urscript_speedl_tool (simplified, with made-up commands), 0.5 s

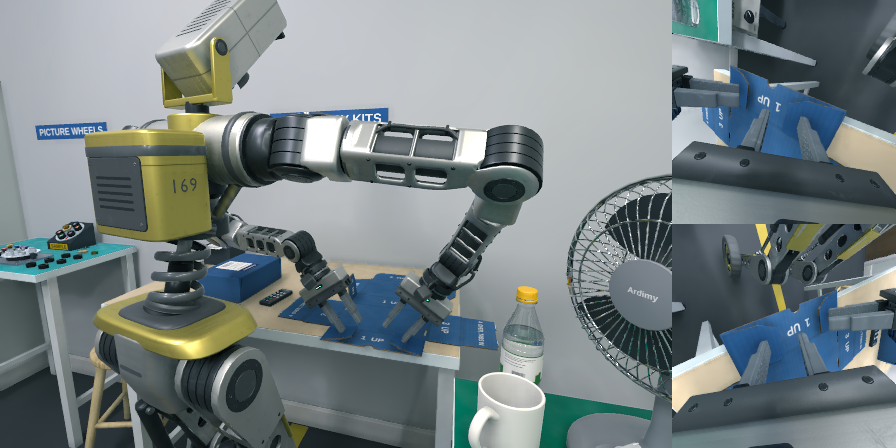R 129 380 750, -54 82 18, -77 -57 27, 40. L 24 380 787, 54 82 -19, -77 57 28, 40. Base. Camera 415, 0 19 98, 100 1 0

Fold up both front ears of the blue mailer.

right: speedl(in_tool([-0.037, -0.018, -0.162, 0.18, 0.00, 0.00]), a=5)
right: rq_move(163)
left: speedl(in_tool([-0.038, 0.015, -0.161, -0.32, 0.01, 0.00]), a=5)
left: rq_move(162)
set_base([0.000, 0.000, 0.000])
